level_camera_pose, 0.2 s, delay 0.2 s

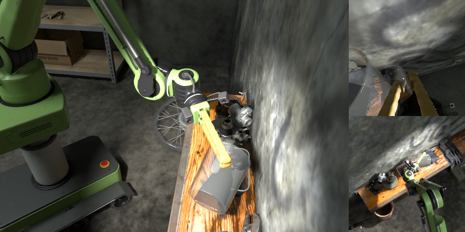R 112 464 411, 30 16 -94, -11 -97 -20, 5. Camera 691, 0 63 77, 100 0 0
R528616353530516406489403480005

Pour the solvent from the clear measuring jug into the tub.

R529614355530511405493401486000
